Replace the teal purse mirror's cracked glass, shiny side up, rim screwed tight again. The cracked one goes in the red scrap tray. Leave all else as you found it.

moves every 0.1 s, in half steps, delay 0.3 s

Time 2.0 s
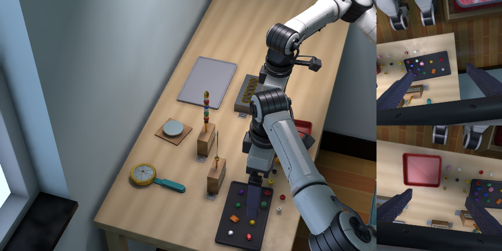C546 R549787533500600500469500405128e601731586 L535773463500600500469500405128e560718393

hold
R500496500 L500496500
R500488500e500488500 L500488500e500488500
R500474500e500474500 L500474500e500474500
R500462500e500462500 L500464500e500464500
R500454500e500458500 L500454500e500458500
R500450500e502454499 L500448500e501454502
R500454500e500456500 L500454500e501456502
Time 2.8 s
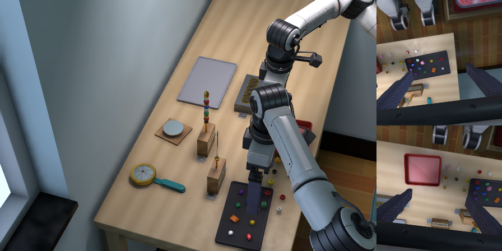C546 R549782533500600500469500405128e601726586 L535768463500600500469500405128e560714394

R500456500e500458500 L500458500e500458500
R500458500e500458500 L500458500e500458500
R500460500e500458500 L500458500e500460500
R500460500e500460500 L500460500e500460500
R500462500e500462500 L500464500e500460500
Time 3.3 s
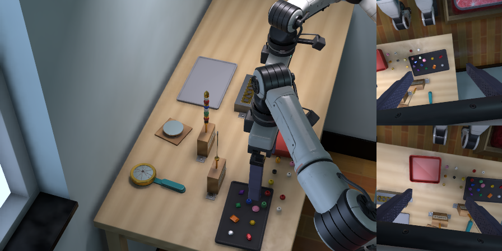C546 R549769533500600500469500405128e601714586 L535755463500600500469500405128e560701394

R500462500e500462500 L500462500e500460500
R500462500e500462500 L500462500e500462500
R500462500e500462500 L500462500e500462500
R500462500e500462500 L500462500e500462500
R500462500e500462500 L500462500e500462500
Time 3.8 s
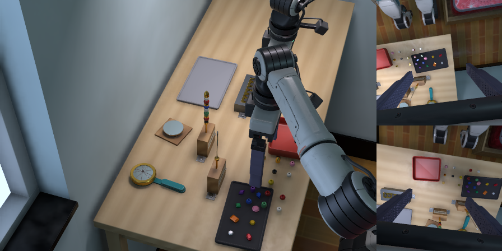C546 R549758533500600500469500405128e601703586 L535744463500600500469500405128e560691394

R500462500e500462500 L500462500e500462500
R500466500e500462500 L500466500e499462498
R500476500e500466503 L500474500e498464497
R500488500e500480503 L500488500e498480497
hold
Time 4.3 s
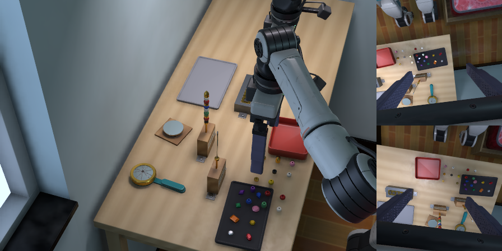C546 R549747533500600500469500405128e601692586 L535734463500600500469500405128e560680394

hold
hold
hold
hold
B501500504
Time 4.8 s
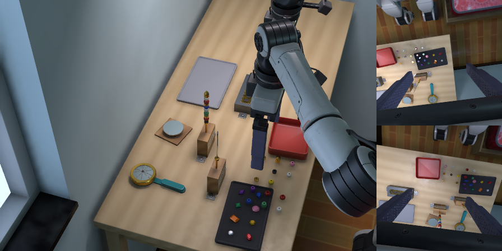C546 R549746533500600500469500405128e601690586 L535733463500600500469500405128e560678393

B502500513
B504500526
R499500498 B506500539
L500500497 B509500551
R499500498 B510501560
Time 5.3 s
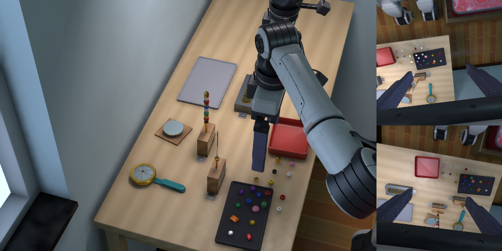C546 R546746529500600500473500404128e596690584 L535732459500600500473500404128e562677390

R499500498 B511501567
L500500497 B512501572
B512501575
R499500498 B512501575
B512501572
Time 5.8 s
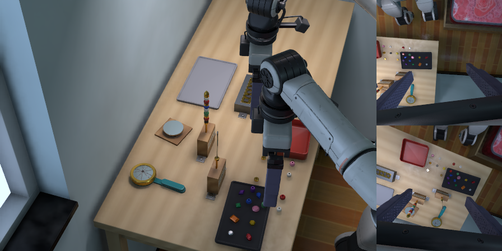C546 R531746506500600500496500400128e567690571 L536732435500600500496500400128e579678375

B511500567
B509500560
B508500551
R501498502 B507501540
L498500501 B505501528
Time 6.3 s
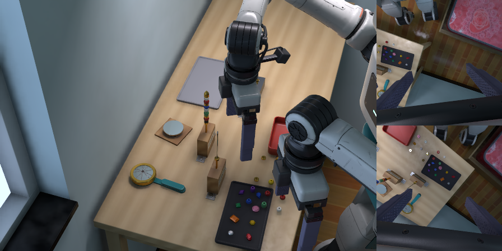C546 R521746476500600500522500402128e538690548 L545732409500600500522500403128e603678362

R500500503 B502500514
R501500504 L500498503
hold
hold
hold
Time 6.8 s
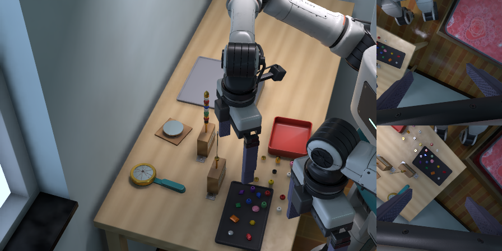C546 R520746466500600500531500405128e530690539 L549732401500600500531500405128e611678360

hold
hold
R489500509500504500460 L493508511500504503460
R475500517500512500460 L483518521502508506460
R453502534500522500460 L469534539503514510460
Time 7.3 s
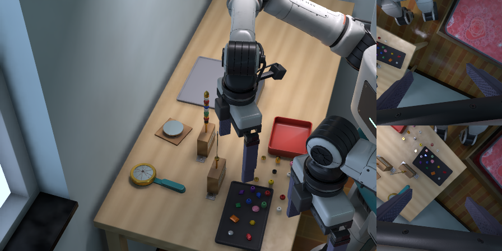C546 R520746466500600500531500405128e530690540 L549732402500600500531500405128e611677360

R433506547500530500500 L457548559504522515460
R412516560500536500477 L445560576505528519460e459510516
R403528567500540500500 L435568586506530524464e452512519
R400540570500542500500 L433574590507532525500e446518522
R403552567501540502500 L431574591507534525500e443524524
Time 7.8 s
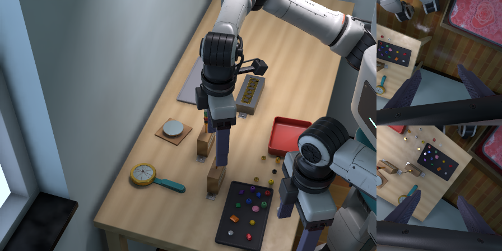C546 R505747476500600500509500400082e530693546 L540743414489599504514505401081e603680362

R409564562501538502500 L431572591507534525500e441528528
R414574559501536502500 L432572593507534525500e440532531
R421584558500532503500 L434572591507534525500e438538535
R433592557500528503500 L434572591508534527500e441542538
R450600554501526502500 L434572594508534527500
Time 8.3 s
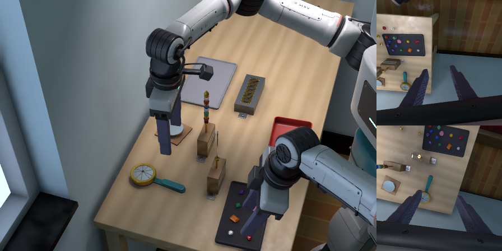C546 R479763494501600500471500404082e528702551 L521763439470594515482510402052e587686370

R465604550501524502500 L434570594507534525500
R482598542500520503500 L436570590507532525500
R496586534500514503500 L438568586507532525500
R507570525500512500500 L444560578507528522500
R509554518500510500500e504516515 L450552566506524521500
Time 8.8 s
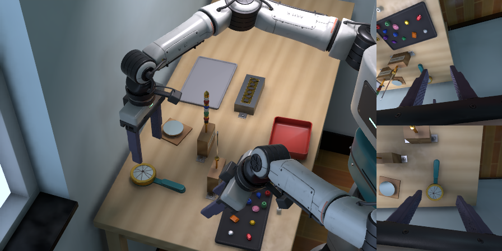C546 R467790508500600500450500414082e526715554 L504783464458585532450508414052e570701383

R507536512e503508510 L460542553503520518500
R505520506500502500500e502506506 L469532542503516513500
R502510503500502500500e502500503 L477520526502510509500
Re500498500 L485514514501504504500
hold
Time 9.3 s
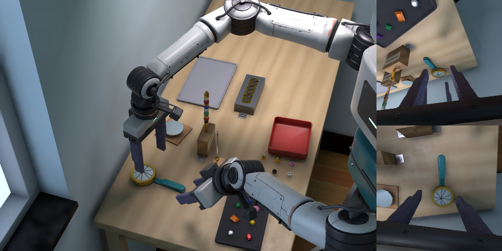C546 R469803513500600500443500418082e527719558 L492796482453576546431501427052e562716393

L496500501501500502500
L499500498
hold
hold
hold
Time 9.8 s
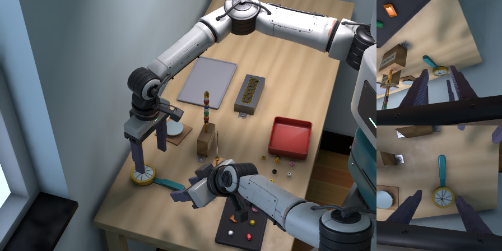C546 R469804513500600500443500418082e527719558 L490797484453574547430500429052e562718395

R493508501
R484520499
R475536497500498500500
R470546498500496500500
R479548499
R489540499
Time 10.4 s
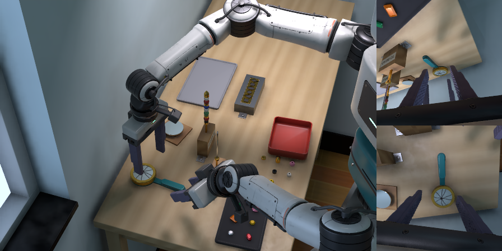C546 R466806513500600500443500418082e525722555 L490797484453574547430500429052e562718395

R497528500
R500518500
hold
hold
R500500500
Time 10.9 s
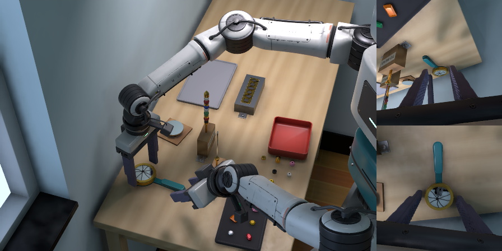C546 R463817513501600500444500417082e524728550 L490797484453574547430500429052e562718395

hold
hold
R500500500500500500460
R500500500500500500460
R500500500500500500460
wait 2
R500500500500500500490
R500500500500500500490
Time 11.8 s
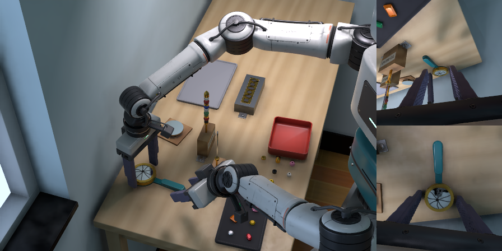C546 R463818513500600500444500417073e524728550 L490797484453574547430500429052e562718395

R500500500500500500490
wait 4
R504500492500508500500
R511500484500518500500
R516500475500526500500
R518500471500530500500
R518500471500532500500
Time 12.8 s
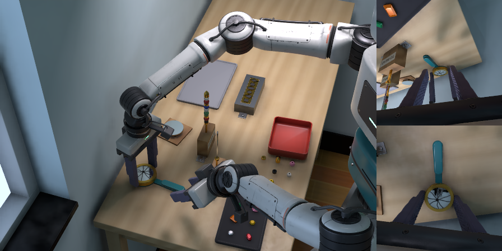C546 R464818511500600500439500421069e524728550 L490797484453574547430500429052e562718395

R518500474500530500500
R513500480500524500500
R507500487500514500500
R504500492500506500500
hold
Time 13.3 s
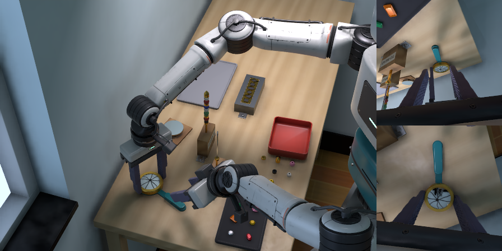C546 R468818504500600500420500440069e524726549 L490797484453574547430500429052e562718395

R500500500
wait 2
R500500500500500500513 L497510502
R500500500500504500500 L494520505
R500500500500524500500 L487538510
R500500500500550500500 L481554512
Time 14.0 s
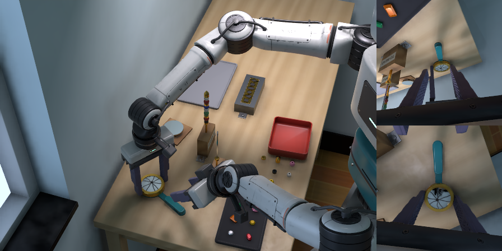C546 R469818503500600500418500442069e524726548 L490798484453574547430500429052e562718395

R500500500500574500500 L481558512
R500500500498592501500 L485554509
R500500500498600501500 L489544509
R498500501500602500500e498490497 L492534506
R500500500500602500500 L494524502
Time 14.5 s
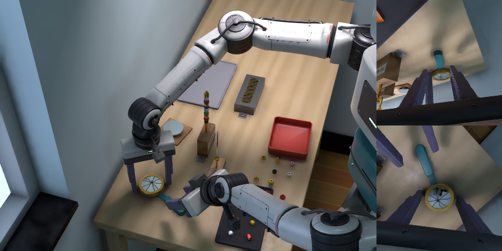C546 R469818503500600500400500492082e524726549 L486811486453574547430501429052e560729401

R500498500500602500500 L498516501
R501500502499602498500 L500506503
R500500500500602500500
R500500500500602500500e499488496 Le500500500
R499500498500600500500
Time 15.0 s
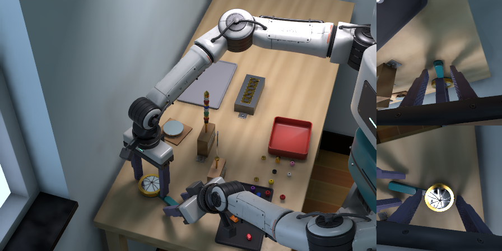C546 R469818503500600500437500577082e523724548 L485817488453574547430500429052e560734404

R500500500500600500500
R501500502500602500500
R500500500500602500500
R500500500500602500500
R500500500500596500500
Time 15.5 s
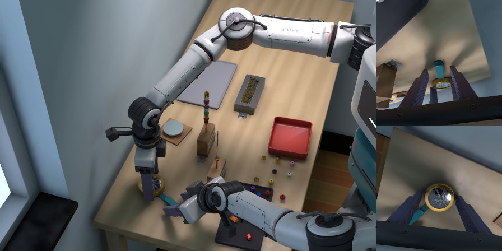C546 R469818503500600500527500596082e523722547 L485818488453574547430500429052e560734404

R500500500500588500500
R500500500500568500500
R500500500500546500500e499488493
R500500500500524500500 Le498494504
hold
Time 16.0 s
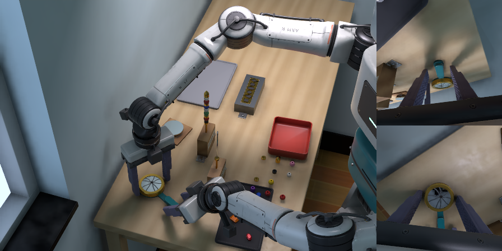C546 R469818503500600500590500544082e523721547 L485817488453574547430500429052e560734404

L500500500
hold
R500500500500500500460 L500500500500500500460
R500500500500500500460 L500500500500500500460
R500500500500500500460 L500500500500500500460
R500500500500500500460 L500500500500500500462
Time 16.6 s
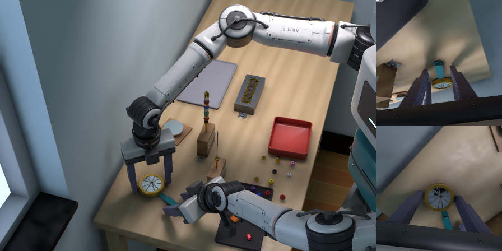C546 R469818503500600500594500534082e523720546 L485818488453574547430500429052e560733405

R500500500500500500490
R500500500500500500490
R500500500500500500490
hold
hold
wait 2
